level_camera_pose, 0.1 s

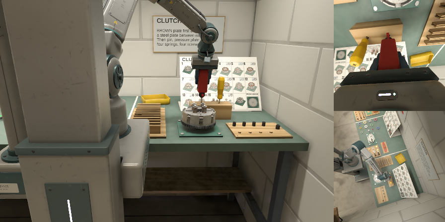R 165 201 1070, -1 94 34, -100 0 -2, 42. Base. Camera 1155, 0 31 95, 100 -1 0
R541550517499594534400500498042 B500500500

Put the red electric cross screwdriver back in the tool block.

R541552517499594534400500498032
